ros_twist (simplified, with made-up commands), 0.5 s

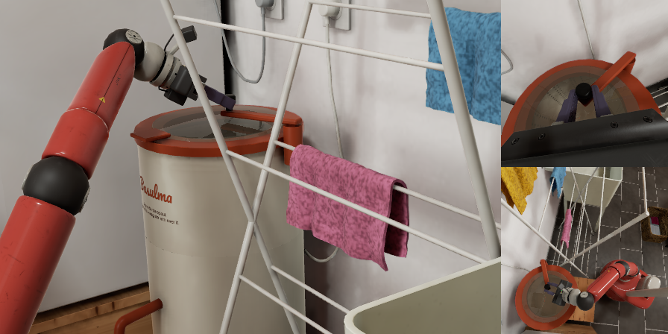R 516 497 854, 83 19 -53, 23 -97 1, 28. Camera 402 -1091 1215, 9 95 -30, 99 -11 -4

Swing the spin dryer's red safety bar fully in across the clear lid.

twist: {linear: {x: 0.001, y: -0.009, z: 0.001}, angular: {x: 0.00, y: 0.00, z: 0.00}}
gripper: {position: 0.056}
